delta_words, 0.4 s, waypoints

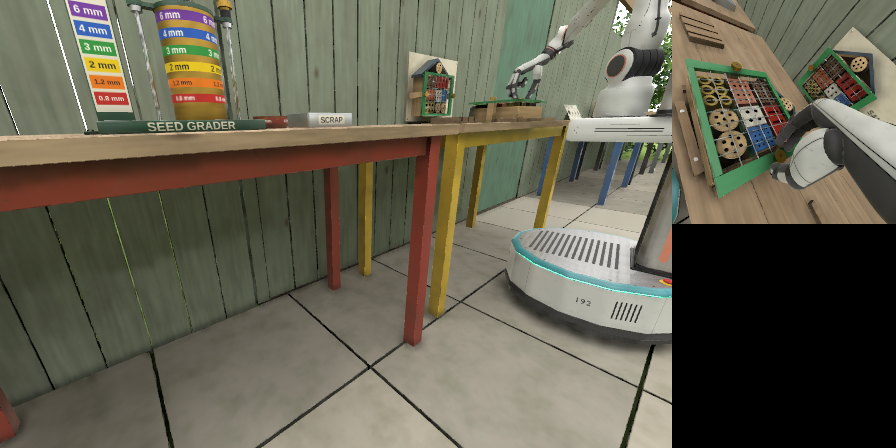R 952 -117 1566, -4 100 2, -96 -4 28, 33, tips 21 39 177, 34 94 179, 9 94 178, -14 57 94, -30 55 85. Base. Camera 807, -1 33 94, 100 2 0

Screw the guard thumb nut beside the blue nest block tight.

R right 2 down 3 away 2 ccw 41t500500500r500500500l500500500 B500500500
